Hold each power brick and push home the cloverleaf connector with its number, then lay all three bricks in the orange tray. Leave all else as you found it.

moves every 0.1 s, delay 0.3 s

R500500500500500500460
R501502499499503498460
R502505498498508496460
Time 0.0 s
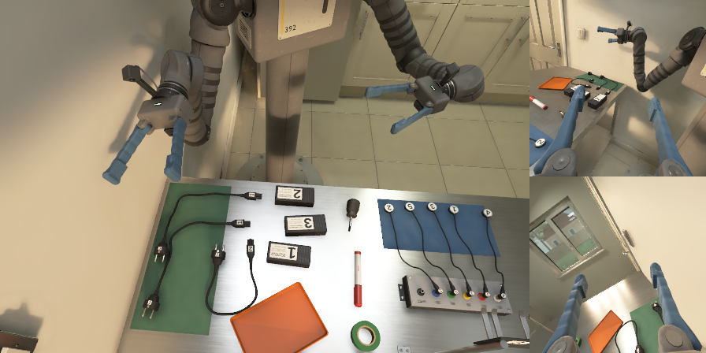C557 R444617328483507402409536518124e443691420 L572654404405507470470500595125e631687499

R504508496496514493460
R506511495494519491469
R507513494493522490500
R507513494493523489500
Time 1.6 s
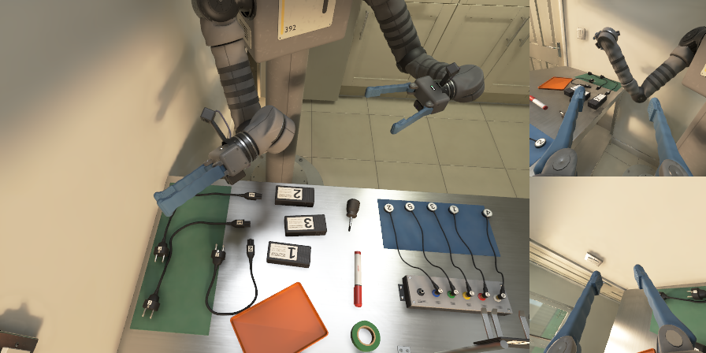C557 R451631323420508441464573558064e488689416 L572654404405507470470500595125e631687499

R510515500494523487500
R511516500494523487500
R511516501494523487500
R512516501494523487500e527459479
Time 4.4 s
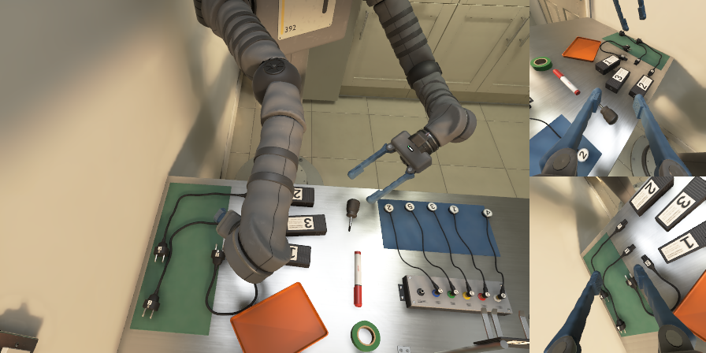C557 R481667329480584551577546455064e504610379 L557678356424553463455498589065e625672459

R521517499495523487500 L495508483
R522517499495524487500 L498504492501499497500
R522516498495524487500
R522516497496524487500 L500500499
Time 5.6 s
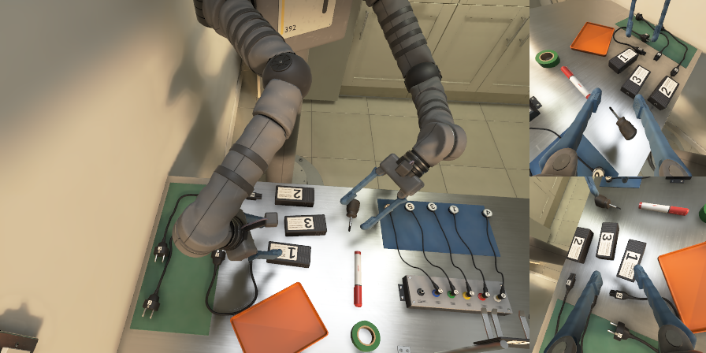C557 R502683327549583525531510405064e509609381 L553684343433564463451499587065e617664446

R515512495497517492500
R512509496498513494500
R508506497498509496500
hold
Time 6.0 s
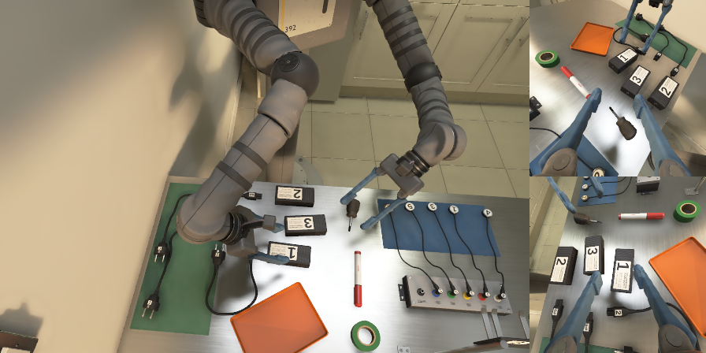C557 R508688325562578508508504400064e513610383 L553684343433564463451499587065e617664446

hold
hold
hold
R501502500500502499500
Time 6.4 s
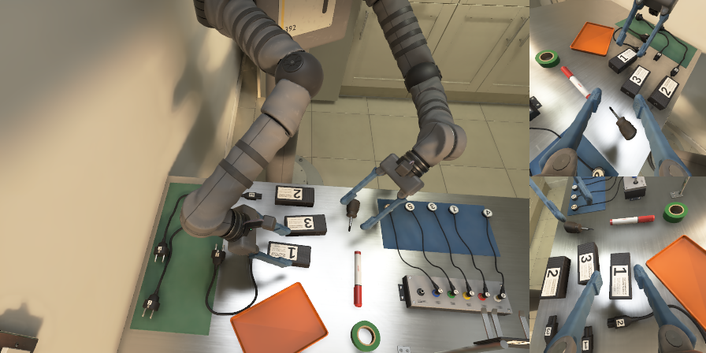C557 R511690324566575500499502400064e516610385 L553684343433564463450499587065e617664446

R502503500500505498500
R503509499499508496500
R504514499498510495500
R505522499498509496500
R506526499499506497500
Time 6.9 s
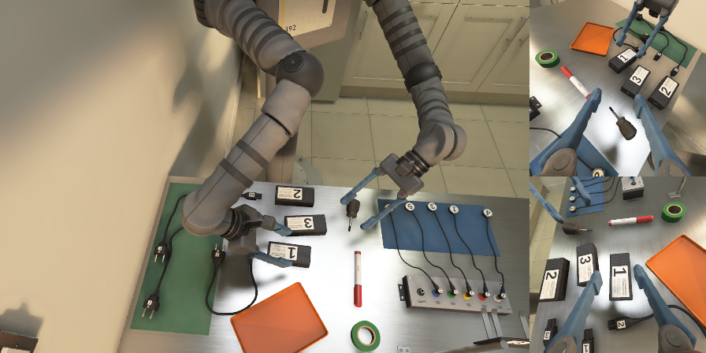C557 R512691324567574498496502400064e516610385 L553684343433564463450499587065e617664446

R506524499
R504519499500501499460
R503511500500501500460
R501506500500501500460
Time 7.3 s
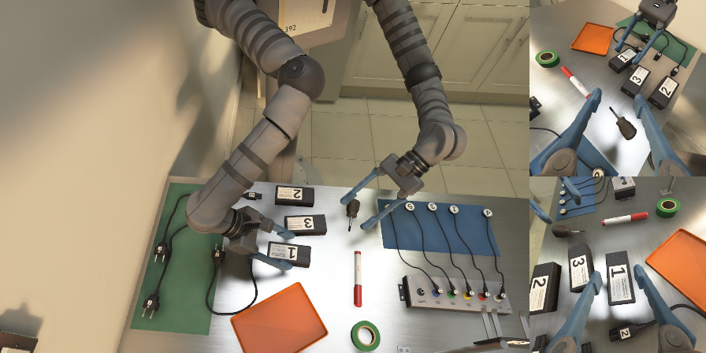C557 R513697324570571491487500401064e517614386 L553684343433564463450499587065e617664446

R501503500500500500460
R500502500500500500490
R500502500500500500490
R500502500500500500490
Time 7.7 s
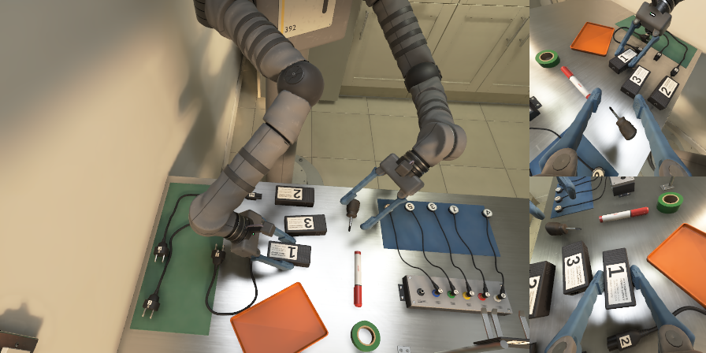C557 R514701324570570491486500401049e517617386 L553684343433564463450499587065e617664446

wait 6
R500496500
R501488500
R502477500500498500500
R505469499500495500500
R511472498500490500500
R518480497500484500500
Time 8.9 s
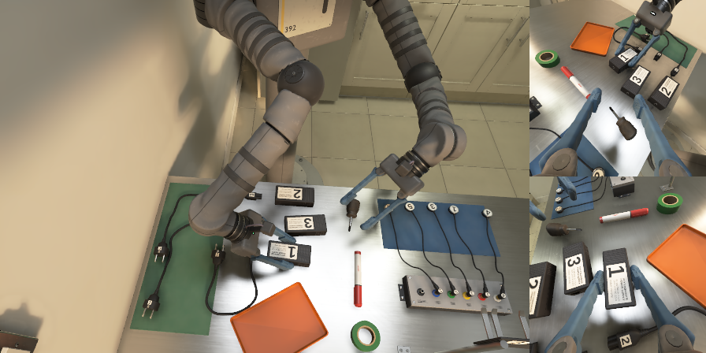C557 R514699324570570491486501401049e517616386 L553684343433564463450499587065e617664446

R523489496500479500500
R526496496500476500500
R527499496499475499500
R528501496499474499500
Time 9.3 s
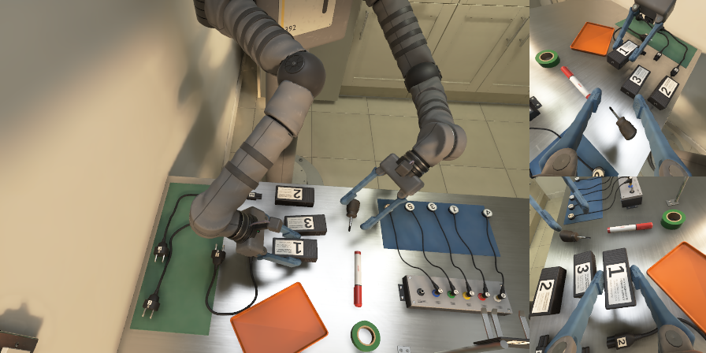C557 R518691323571571499498501400049e517611385 L553684343433564463450499587065e617664446

R528501495499474499500
R528502495499475500500
R525506495499478500500
R521511497499482499500
